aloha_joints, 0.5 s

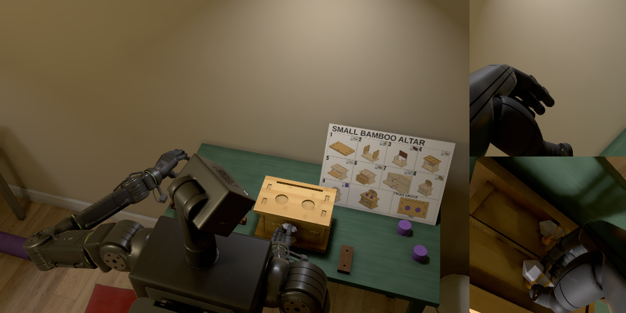R joints -11 13 -31 118 -28 -50 -131, 465 -101 113, 99 -2 12, 12 16 -98, 14, tips 13 27 103, 17 54 105, 3 53 104, -11 51 103, -23 53 92. L joints -10 66 -4 126 10 -18 53, 509 272 267, 66 -24 -71, -67 24 -70, 43, tips 12 -11 104, 18 -67 105, 3 -67 105, -10 -67 102, -24 -69 92. Torso joints 777. Base. Camera -415 -268 1342, 66 25 -70, 30 -95 -6
[-0.181, 1.144, -0.065, 2.196, 0.177, -0.308, 0.918, 0.53, 0.012, -0.011, 0.104, 0.018, -0.067, 0.105, 0.003, -0.067, 0.105, -0.010, -0.067, 0.102, -0.024, -0.069, 0.092, -0.191, 0.224, -0.546, 2.067, -0.491, -0.878, -2.291, 0.17, 0.013, 0.027, 0.103, 0.017, 0.054, 0.105, 0.003, 0.053, 0.104, -0.011, 0.051, 0.103, -0.023, 0.053, 0.092, 0.777, 0.000, 0.000, 0.000]

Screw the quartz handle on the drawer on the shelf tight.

[-0.179, 1.145, -0.067, 2.194, 0.178, -0.307, 0.918, 0.54, 0.013, -0.011, 0.104, 0.018, -0.067, 0.105, 0.003, -0.067, 0.105, -0.010, -0.067, 0.102, -0.024, -0.069, 0.092, -0.254, 0.326, -0.425, 2.036, 0.014, -0.376, -1.919, 0.01, 0.017, 0.054, 0.090, 0.017, 0.038, 0.099, 0.004, 0.047, 0.102, -0.011, 0.051, 0.103, -0.023, 0.052, 0.092, 0.777, 0.000, 0.000, 0.000]
